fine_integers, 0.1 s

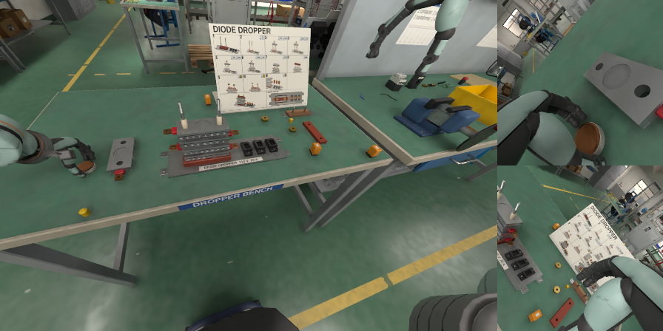R 468 -370 321, 0 0 -100, 98 21 0, 72, tips 13 -3 104, 20 82 105, 5 82 105. L 633 279 16, 0 0 -100, -100 -1 0, 49, tips 13 -9 104, 20 -70 105, 5 -70 105. Base. Camera 236 -27 395, 60 -25 -76, -29 -95 9
46780,-37032,32128,19746,24429,-89,7230,1258,-309,10445,2006,8168,10535,538,8194,10542,63264,27930,1559,22290,-22131,-4,4869,1272,-886,10432,2014,-7014,10537,490,-7015,10522,0,0,0

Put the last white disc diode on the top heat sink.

46795,-37033,32122,19746,24431,-89,7233,1273,-305,10444,2011,8169,10533,539,8191,10546,63267,27940,1567,22291,-22129,-3,4029,1272,-1373,10433,2014,-6525,10538,490,-6526,10522,-14,4,0
